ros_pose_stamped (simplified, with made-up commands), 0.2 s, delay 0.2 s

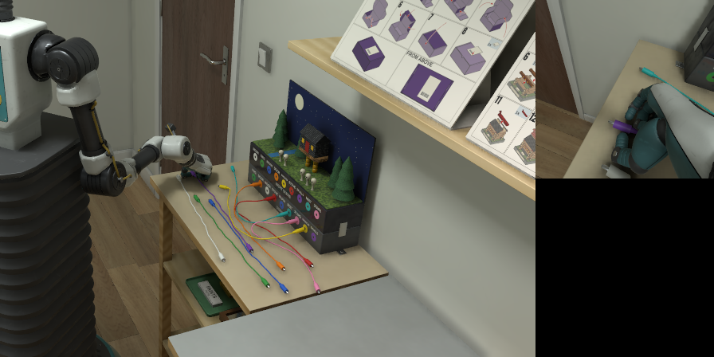R 503 -293 -4, 30 33 -90, 74 -67 0, 11, tips 17 28 106, 17 65 108, 6 44 74, -10 40 66, -22 39 60. Base. Camera -1310 -1098 1067, 84 25 -47, 33 -94 8
pose: {position: {x: 0.5026, y: -0.2934, z: -0.0035}, orientation: {x: -0.890, y: -0.396, z: -0.207, w: 0.093}}
gripper: {position: 0.0113}
thumb: {thumb_x: 0.0173, thumb_y: 0.0282, thumb_z: 0.1062}
index: {index_x: 0.0174, index_y: 0.0655, index_z: 0.1076}
middle: {middle_x: 0.0060, middle_y: 0.0437, middle_z: 0.0745}
ring: {ring_x: -0.0099, ring_y: 0.0403, ring_z: 0.0663}
little: {little_x: -0.0215, little_y: 0.0393, little_z: 0.0595}
base: {forward: 0.0000, left: 0.0000, turn_left: 0.000}

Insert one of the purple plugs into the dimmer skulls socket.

pose: {position: {x: 0.5020, y: -0.2942, z: -0.0050}, orientation: {x: -0.890, y: -0.396, z: -0.207, w: 0.093}}
gripper: {position: 0.0038}
thumb: {thumb_x: 0.0176, thumb_y: 0.0332, thumb_z: 0.1062}
index: {index_x: 0.0184, index_y: 0.0604, index_z: 0.1076}
middle: {middle_x: 0.0059, middle_y: 0.0441, middle_z: 0.0742}
ring: {ring_x: -0.0099, ring_y: 0.0399, ring_z: 0.0662}
little: {little_x: -0.0205, little_y: 0.0388, little_z: 0.0593}
base: {forward: 0.0000, left: -0.0001, turn_left: 0.000}
